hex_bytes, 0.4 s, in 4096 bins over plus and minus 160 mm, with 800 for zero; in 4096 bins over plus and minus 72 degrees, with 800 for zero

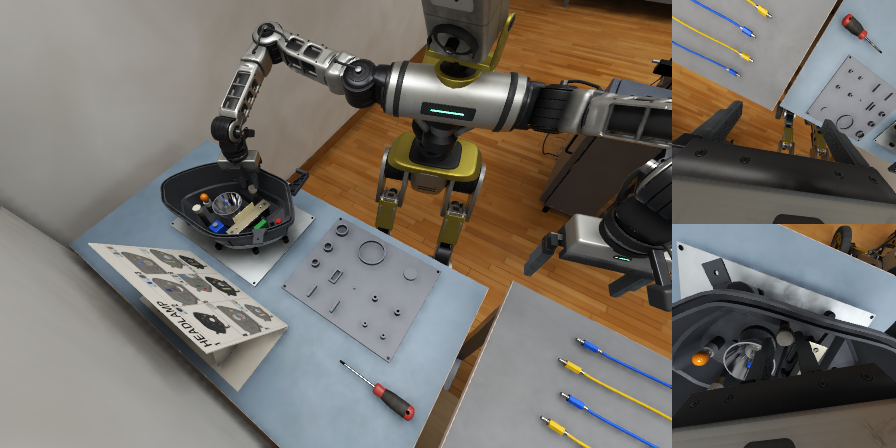R -319 716 659, 0 100 0, 100 0 -7, 30. L 339 470 206, 0 100 0, -95 0 32, 110. Base. Camera 836, -5 82 57, 100 7 0

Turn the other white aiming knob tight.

7DA88F40780280A615BB1800800800800800800000800800800
